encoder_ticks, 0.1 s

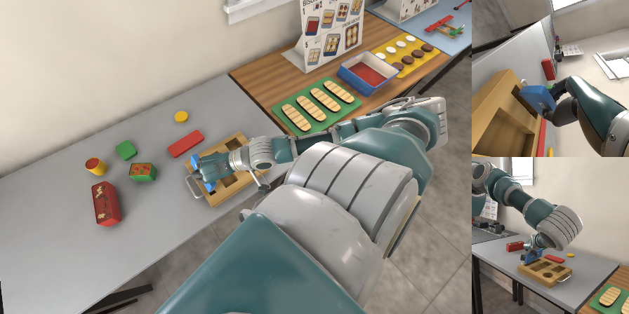R joints -26 69 -22 128 40 -7 -41, 355 -156 93, 63 9 -77, 16 96 23, 16, tips 15 31 124, 24 61 125, 6 61 125, -10 43 56, -22 41 51. Torso joints 845. Base. Camera 97 -50 687, 33 -33 -88, -70 -71 0
1750,2828,1798,3508,2501,1966,1579,16,15,31,124,24,61,125,6,61,125,-10,43,56,-22,41,51,845,0,0,2048

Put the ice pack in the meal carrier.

1751,2831,1791,3504,2504,1974,1580,1,17,51,117,22,50,121,5,52,121,-10,43,56,-21,41,51,845,0,0,2048
